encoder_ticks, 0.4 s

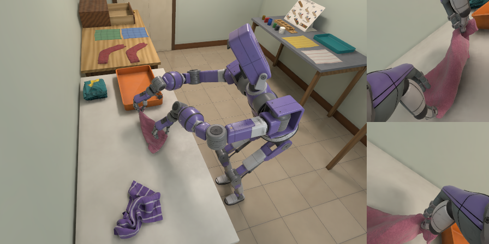R joints 89 44 -47 84 40 -66 33, 688 -280 93, 15 -1 -99, 99 -6 15, 1, tips 16 34 124, 22 49 125, 4 49 126, -13 47 122. L joints 114 5 -95 81 46 -76 83, 588 -98 44, 0 0 -100, -100 1 0, 45, tips 15 -17 124, 21 -77 125, 4 -77 125, -12 -78 122. Torso joints 341. Base. Camera 765 762 1034, -24 -66 -71, -96 29 5
3063,2546,1518,2999,2506,1302,2425,1,16,34,124,22,49,125,4,49,126,-13,47,122,3348,2101,965,2966,2571,1180,2996,45,15,-17,124,21,-77,125,4,-77,125,-12,-78,122,341,0,0,2048

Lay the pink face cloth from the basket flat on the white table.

3063,2545,1518,2998,2506,1302,2425,0,20,69,108,19,28,115,5,37,119,-13,47,122,3327,2096,957,2955,2550,1193,3003,45,15,-17,124,21,-77,125,4,-77,125,-12,-78,122,341,0,0,2048
